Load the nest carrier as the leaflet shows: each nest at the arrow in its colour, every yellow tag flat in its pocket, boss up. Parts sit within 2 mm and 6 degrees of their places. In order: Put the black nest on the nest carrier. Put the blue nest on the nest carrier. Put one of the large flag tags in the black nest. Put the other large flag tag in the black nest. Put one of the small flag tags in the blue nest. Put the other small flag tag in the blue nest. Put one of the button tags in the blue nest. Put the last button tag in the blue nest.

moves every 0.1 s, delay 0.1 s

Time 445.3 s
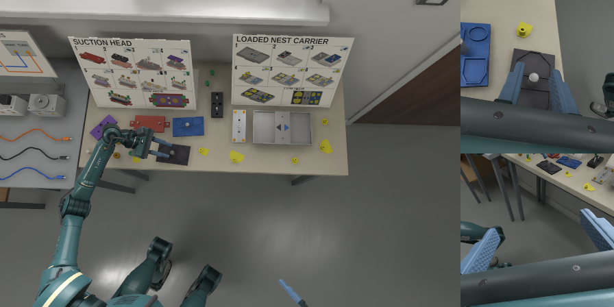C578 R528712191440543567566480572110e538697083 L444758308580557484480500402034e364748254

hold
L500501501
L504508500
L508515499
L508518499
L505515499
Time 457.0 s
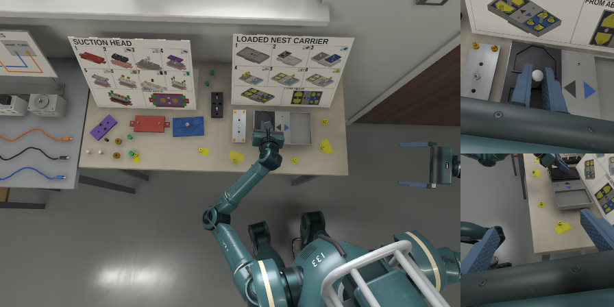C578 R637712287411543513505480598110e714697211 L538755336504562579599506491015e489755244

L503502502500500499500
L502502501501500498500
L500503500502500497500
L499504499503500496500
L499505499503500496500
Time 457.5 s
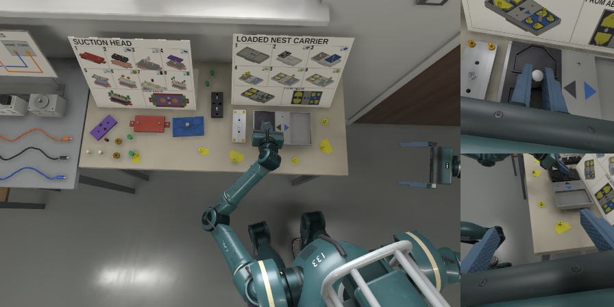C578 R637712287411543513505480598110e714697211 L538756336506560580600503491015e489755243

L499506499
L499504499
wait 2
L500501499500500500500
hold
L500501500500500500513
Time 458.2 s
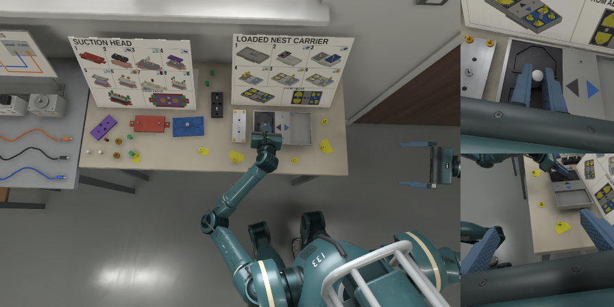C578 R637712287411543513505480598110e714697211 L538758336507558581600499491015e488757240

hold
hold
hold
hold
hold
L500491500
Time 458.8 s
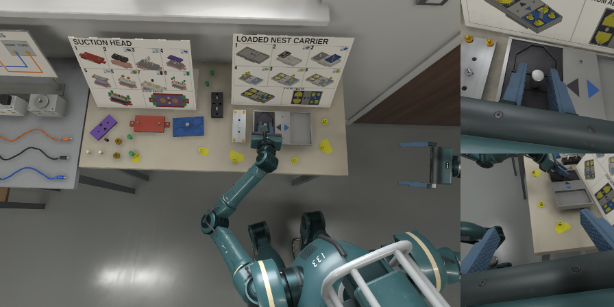C578 R637712287411543513505480598110e714697211 L538759336507558581600500491028e488757240

L499480500
L495468500500497500500
L489464501499494500506
L478471501499489500500e491478512
L467484501498484500500e482474507
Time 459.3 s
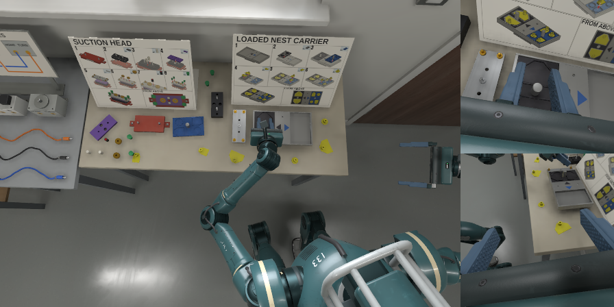C578 R637712287411543513505480598110e714697211 L535746336503559581600499497034e488753244

L461495501498481500500e480475503
L461501501498481500500e482477501
L462505501498481500500e483478500
L461507501499481499500e485479500
L461509501499481499500e487480500
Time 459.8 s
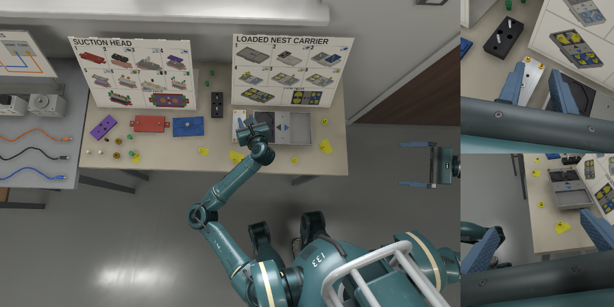C578 R637712287411543513505480598110e714697211 L515745337476561575595500530034e479740246

L461509500498481499500e489480500
L462509500498481499500e492481501
L462510500498481499500e493480502
L462511500498481499500e494480502
L462509500499481499500e496480503
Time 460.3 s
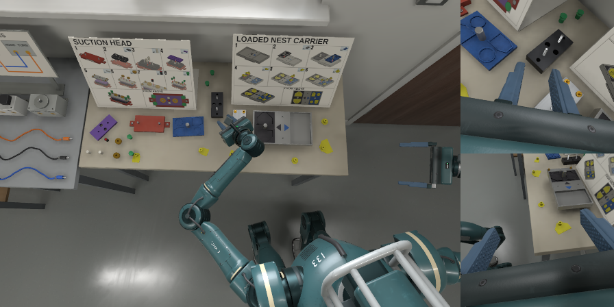C578 R637712287411543513505480598110e714698211 L495750337453564561579500561034e473730246

L462509500499481499500e498482503
L462510500499481499500e501487504
L462510500499481499500e503490505
L463510499498482499500e505491507
L464508500499483499500
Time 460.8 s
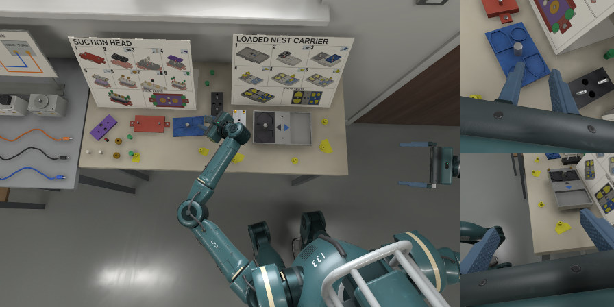C578 R637712287411543513505480598110e714697211 L475755337437566540553500585034e473721249

L468508500499484498500
L474507499500487498500e507498507
L482505499500490499500e506493507
L487503500500493500500
L491502500500496500500
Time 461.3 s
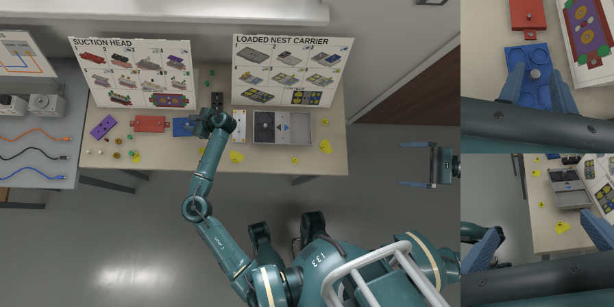C578 R637712287411543513505480598110e714697211 L461759337431568523531500595034e476719252

hold
hold
hold
L498508503
L496516505
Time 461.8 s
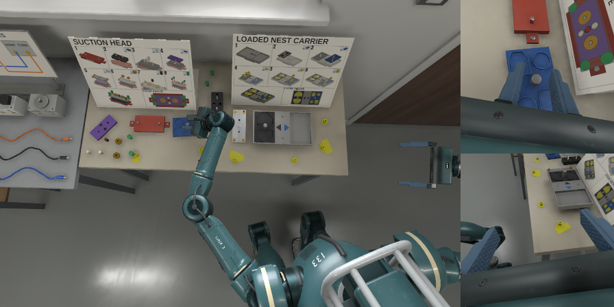C578 R637712287411543513505480598110e714698211 L459759337430568521529500596034e477719253

L497518504
L499514501
L500511500
L499508500
L499504501
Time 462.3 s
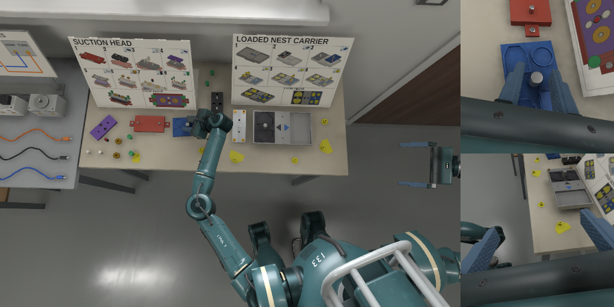C578 R637712287411543513505480598110e714698211 L458767339430568521529500596034e479722254

hold
L501500500
L500500500500499500466
hold
L500500500
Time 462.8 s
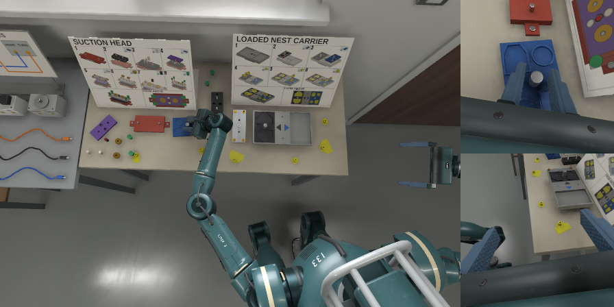C578 R637712287411543513505480598110e714698211 L458768339430568521528500596026e479722254

hold
hold
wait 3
L500490500
L503480500500501501500
L513470500501506502500
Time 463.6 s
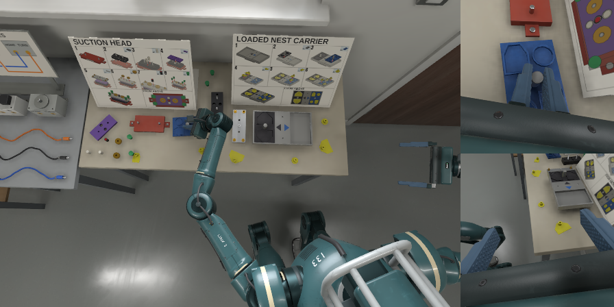C578 R637712288411543513505480598110e714698211 L458766339430568521528500596015e479722254

L526467500501511503500
L537470499501514504500
L544476500501517504500
L547483500501519504500
L547486499501519503500
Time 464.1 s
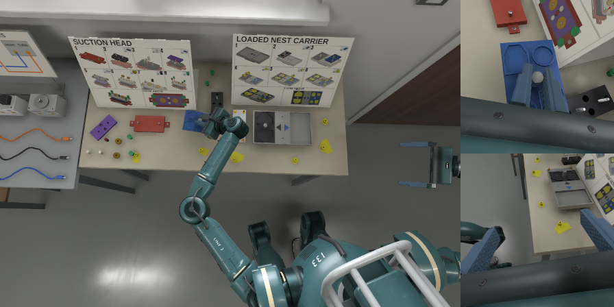C578 R637712287411543513505480598110e714698211 L475751338433563539550501586015e475717251

L548489499501519503500
L548491499501519502500
L548492499501519502500
L548492499501519502500e503496503
L548493500501520501500e504494504
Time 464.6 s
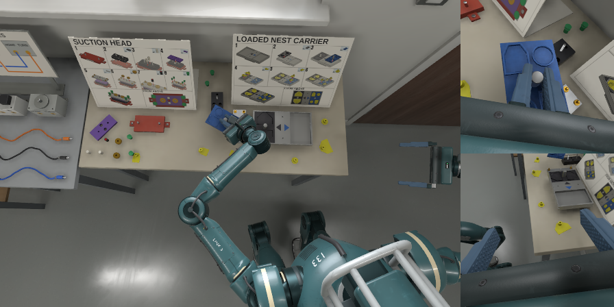C578 R637712287411543513505480598110e714698211 L500746337448560561577502564015e474716251

L548493499500520501500
L548493499499519501500
L548492499499519500500
L548492499499519499500
L548493499498520499500
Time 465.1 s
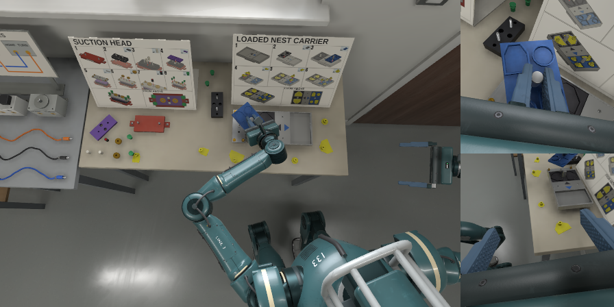C578 R637712287411543513505480598110e714697211 L525742337472560575594503533015e477713254

L548493499497519500500
L547493498497519500500e512492509
L547495498497519500500
L546498498497519500500
L547500499496519500500
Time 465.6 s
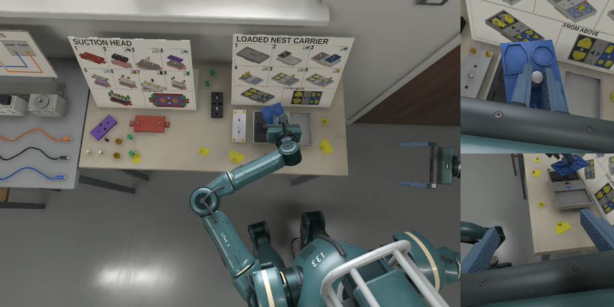C578 R637712287411543513505480598110e714698211 L550740336499564577600504498015e483711258

L546505499495519501500
L543513499495518502500
L538519498495516502500
L527522498496511501500
L515522499498506500500
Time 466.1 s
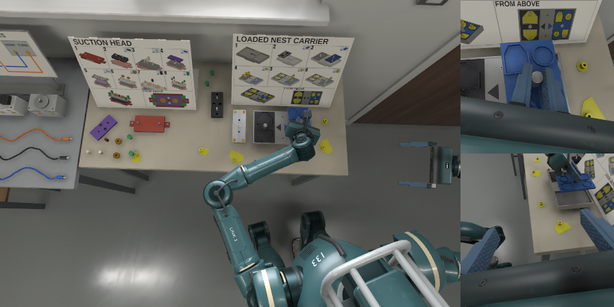C578 R637712287411543513505480598110e714698211 L572746335520571567594505467015e493713263

L506518500
L502512499500501500500e501503500
L501506499
hold
hold
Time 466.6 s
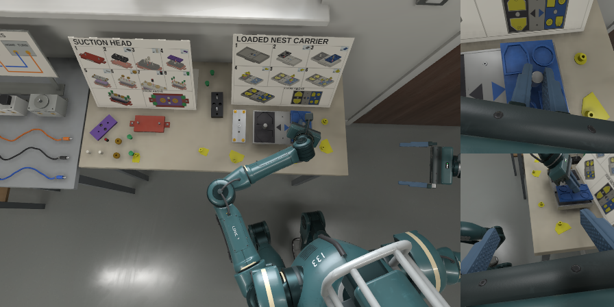C578 R637712287411543513505480598110e714698211 L575753335523572566593505463015e495716264

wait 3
L500501499
L501503498499500501500
L501505498
L501505500
L501504501
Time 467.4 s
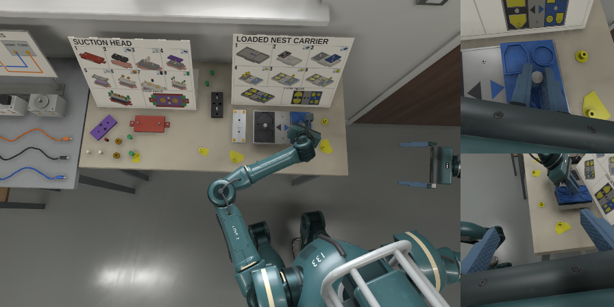C578 R637712287411543513505480598110e714698211 L575754334522573565593505463015e496716264

L502502501
L501501501501500498500
L500503500502500496500
L499504500503500496500
L499505499503499496500
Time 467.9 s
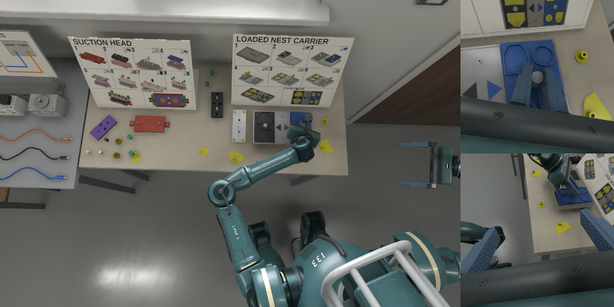C578 R637712287411543513505480598110e714698211 L576756335524571566593503463015e495718264

L499505499
L499505499500500499500
hold
hold
hold
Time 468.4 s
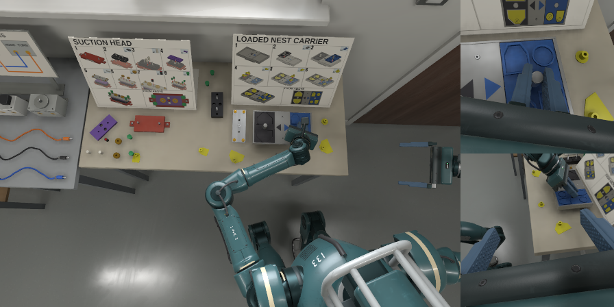C578 R637712287411543513505480598110e714698211 L575758335526568568593500464015e494721262

L500501500500500500513
hold
hold
hold
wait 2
L500490500
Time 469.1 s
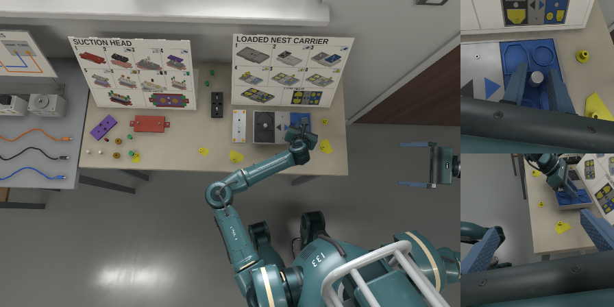C578 R637712287411543513505480598110e714698211 L575759335526568568593500464028e494721262

L499479500
L496468498
L489466494500502500500
L474476487501505500500
L459493480501508499500e454495473
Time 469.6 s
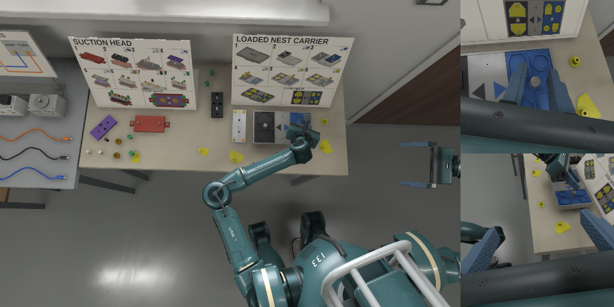C578 R637712287411543513505480598110e714698211 L573747333527568568593500463028e491716262

L451505476501509499500
L450509475501509499500
L451512475501510499500
L452512476502510499500
L451513476502509499500
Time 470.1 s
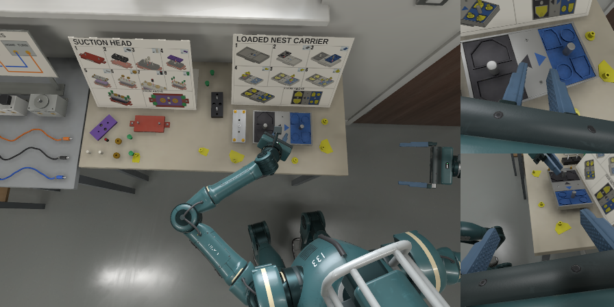C578 R637712287411543513505480598110e714698211 L549748322538566564586500449028e466716243

L451513476501509499500e469497448
L451514476501509498500e475495449
L452515477501509498500
L454517477501508499500
L457517479502508500500
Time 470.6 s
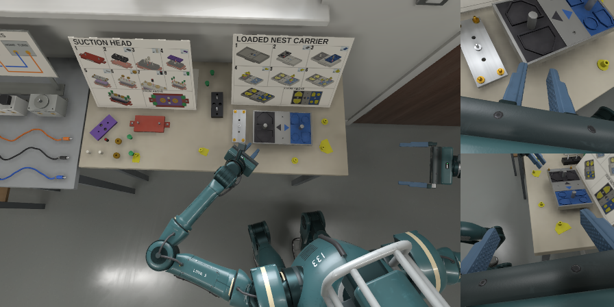C578 R637712287411543513505480598110e714698211 L524755309551563559576500435028e451716216

L466516483501506500500
L477513489501504500500
L487511494500503500500
L492510496500502500500
hold
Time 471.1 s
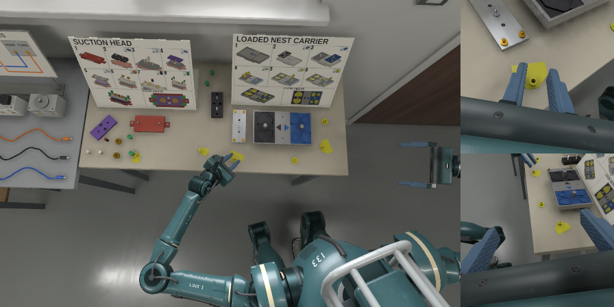C578 R637712287411543513505480598110e714698211 L508763302557562555569500428028e448717203

L499502499
hold
hold
L503505502
L506510504
L506512504
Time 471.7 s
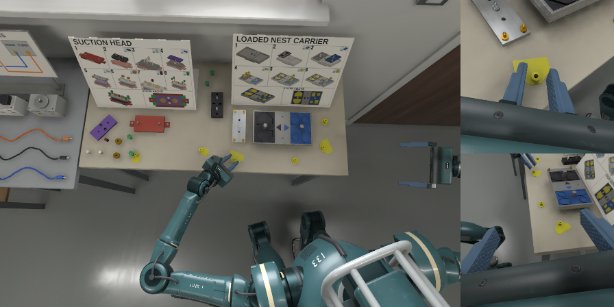C578 R637712287411543513505480598110e714698211 L508765302557562554569500427028e448717203

L503510502
L502507501
L501505501
L501503501
hold
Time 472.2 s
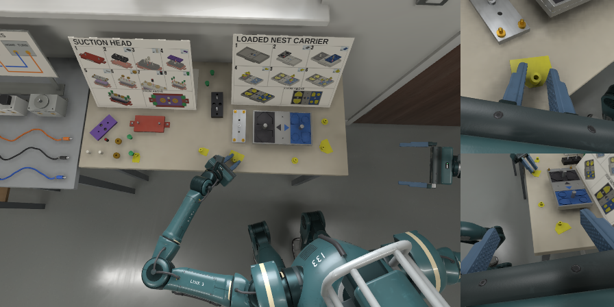C578 R637712287411543513505480598110e714698211 L509770303557561554569500427028e449719205

hold
L500500500500500500472
hold
hold
hold
hold
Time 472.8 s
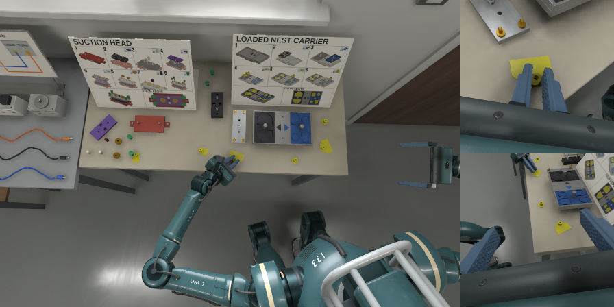C578 R637712287411543513505480598110e714698211 L510770303557561554569500427013e449719205

hold
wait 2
L500492500
L500482500
L503471502500499500500
L508466505500498500500
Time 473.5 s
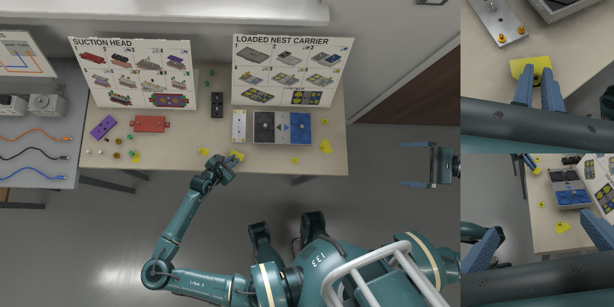C578 R637712287411543513505480598110e714698211 L510765303557562554569500428012e448718205

L518466513500493500500
L528472520500489500500e505490527
L537486524500486500500e509495537
L540499526500484499500
L538507525500484499500
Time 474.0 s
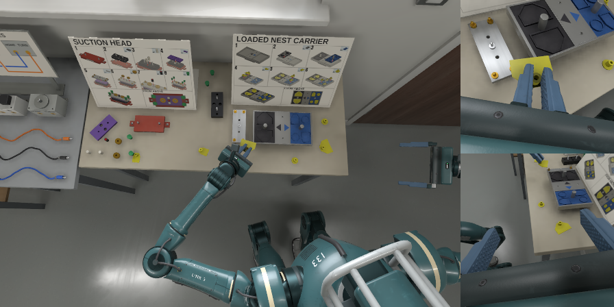C578 R637712287411543513505480598110e714698211 L523752312546562563580501441012e450714215

L533508523501486500500
L525507518501489500500
L518505513500492500500
L512504509500494500500
L509503506500496500500
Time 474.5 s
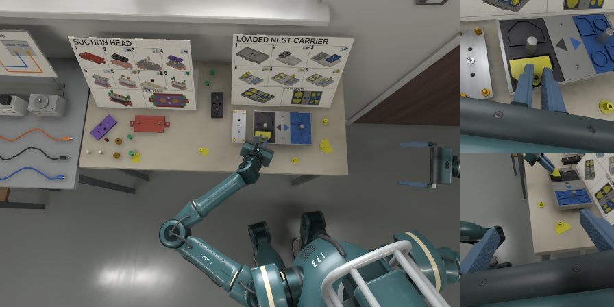C578 R637712287411543513505480598110e714698211 L537755321532562572591501458012e460720233

hold
hold
L500500500
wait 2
L500503501
L500505502500501500500
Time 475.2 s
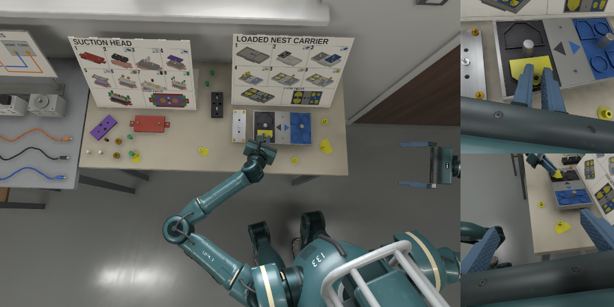C578 R637712287411543513505480598110e714698211 L538756323531561573592501461012e462722236

L500506502
L500505501
L500504500
L500504500
hold
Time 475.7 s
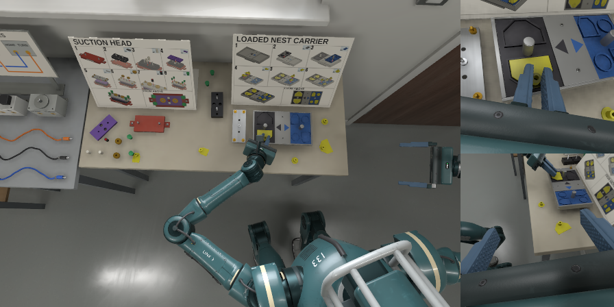C578 R637712287411543513505480598110e714698211 L538758323531561573592501460012e462723236

hold
L500501500500500500513
hold
hold
L500500500
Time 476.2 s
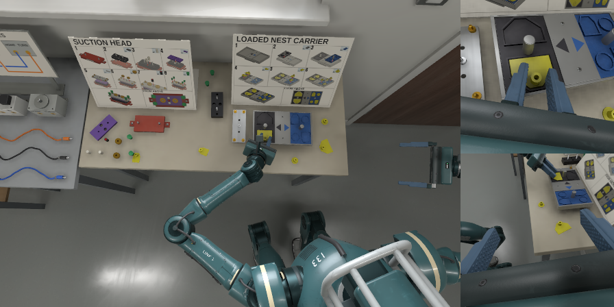C578 R637712287411543513505480598110e714698211 L539759323531561573592501460025e462724236

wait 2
R495507504499498499460 L500490500e499491501
R488516508498497498460 L498480500500499500500
R481525513497495498460 L486472498500496500500
R476532517496494497460 L472469495500492500505
R472537520496492496460 L459469493500489500500
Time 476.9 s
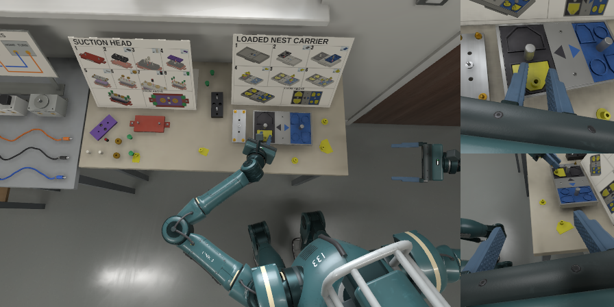C578 R632718291411545508500483599090e714700219 L536752323530561573593501462025e461719235

R469540521496492495460 L451472491500487500500
R468541521496492494460 L447475491500485499500e483486469
R469541521496492494466 L446476491500485499500e485486469
R469542521497492494500 L445478490500485500500e489489472
R469542522497493494500 L445479490500484500500e490493472
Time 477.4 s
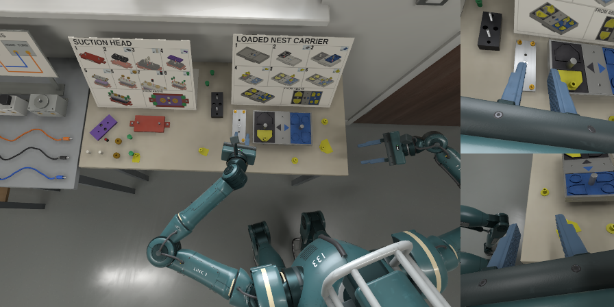C578 R616739302416553491484491598045e707715246 L511738318512561578599500485030e452712221

R470539521497493494500 L445479490501484500500e492492474
R472537519497493495500 L445479490500485500500
R478530515499494496500 L446481490500485500500
R484521512500496497500 L450482491500486500500
R490514508500498497500 L460484492500489501500
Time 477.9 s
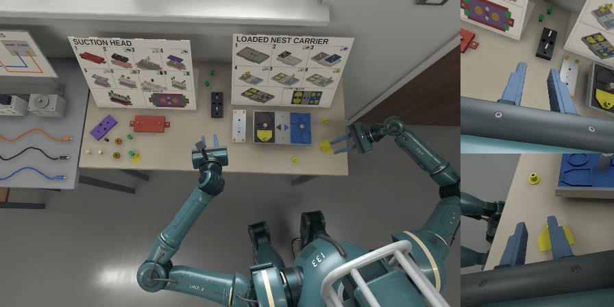C578 R601758312423559477471499596029e691728266 L482727313490561579599500513030e448708207

R493510505 L471489494500492501500
R496505502500500499500 L480493497500494500500
L487495498501496500500
R500500500 L493497499
L498499499500499500500
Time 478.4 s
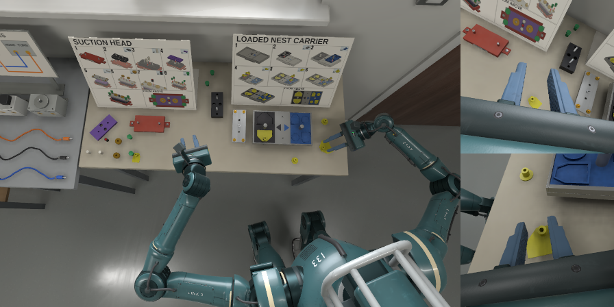C578 R598763315425562476469500595029e687730270 L467721311478560577596500527030e447707202

L500500500
hold
R499501500
R497505501
R495509501499499500500
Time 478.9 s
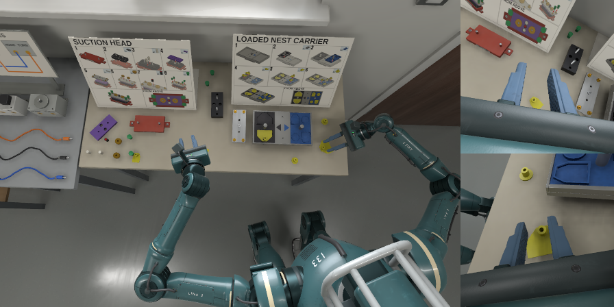C578 R598763315425562476469500595029e687730270 L467721310478560577596500528030e447707202

R495510500
R496509499500500500500
R498508499
R499506500
hold
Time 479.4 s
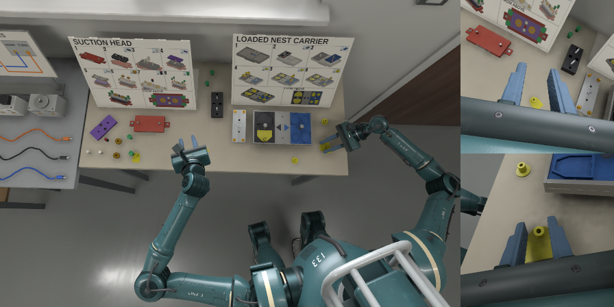C578 R596768315425561475469500595029e685733270 L467721310478560577596500528030e447707202

R500501500
R500500500500500500472
hold
R500500500
hold
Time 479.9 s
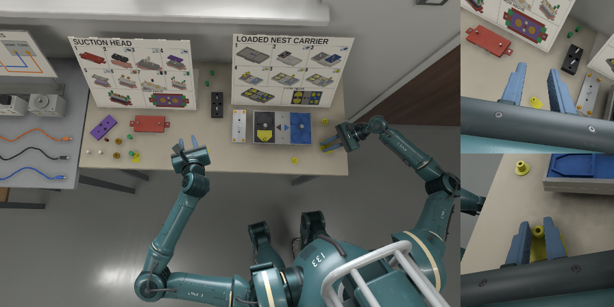C578 R596768315425561475469500595015e685733270 L467721310478560577596500528030e447707202

hold
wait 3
R500490500
R499479501e503488502
R496467503500504500500
R491462505500508500500
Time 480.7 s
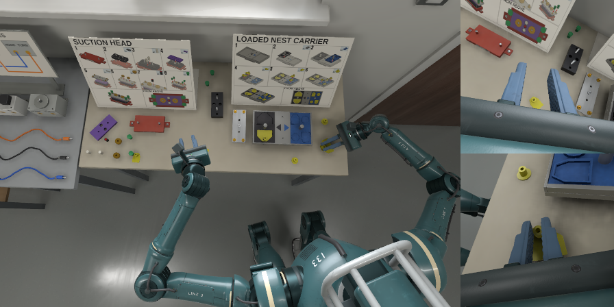C578 R596764315425562475469500595013e685731271 L467721310478560577596500528030e447707202

R486466509500513500500
R481475512500517500500
R479483513500519500500
R479488512500520501500
R479491512500520501500
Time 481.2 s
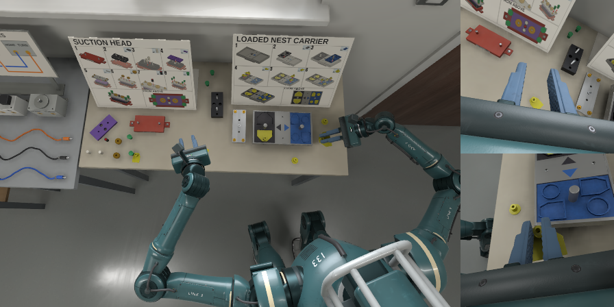C578 R588749320422562494493501600013e686725272 L467721310478560577596500528030e447707202

R480493513501520500500
R480495513500519499500
R480496512500519500500
R479496512500520500500
R480496512500520500500
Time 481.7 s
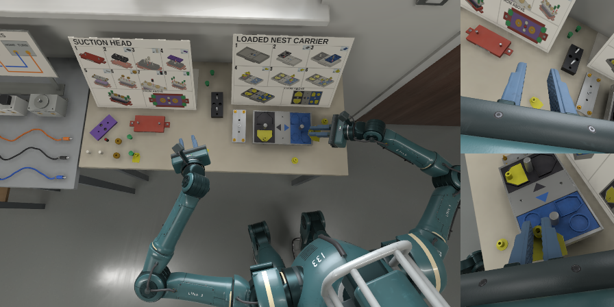C578 R577746326424562522528500596013e683721276 L467721310478560577596500528030e447707202

R479496512500520500500
R480496512500520500500
R480496512500520500500
R480496513500520500500
R480495513500520500500
